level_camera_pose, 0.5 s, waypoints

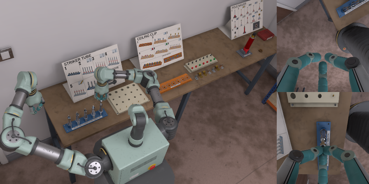R -65 1499 1127, -1 100 1, 3 1 -100, 1, tips 0 -8 146, 7 4 146, -8 5 146. L -390 1298 872, 0 100 0, 85 0 52, 9, tips 0 13 147, 11 -6 146, -11 -6 147. Base. Camera 1687, 9 78 62, 99 -11 0
R484875532499600501503501400001t500500500i500500500m500500500 L402825468500600500585500552009t500500500i500500500m500500500 B500500500

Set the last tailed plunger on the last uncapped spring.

R484886532499600501503501400000t500504498i494497497m505497497 L402825468500600500585500552010
